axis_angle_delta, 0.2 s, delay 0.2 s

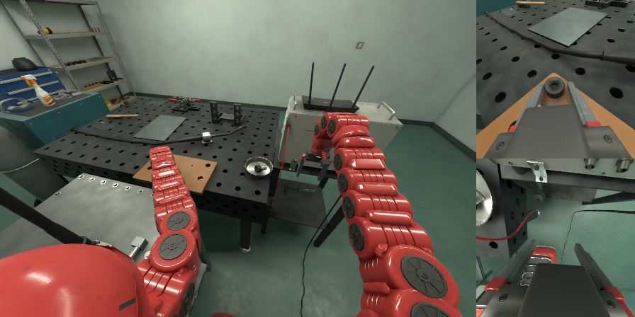R 717 -160 107, 0 0 -100, 0 -100 0, 80. L 748 646 40, 55 60 -57, 74 -67 0, 48. Camera 167 21 631, 73 19 -65, 25 -97 0

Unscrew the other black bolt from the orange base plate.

right position: 0.0 0.1 -0.1; rotation: -0.30 -0.09 0.95 0.1
left position: -0.2 0.4 0.0; rotation: 0.01 -0.02 -1.00 25.3
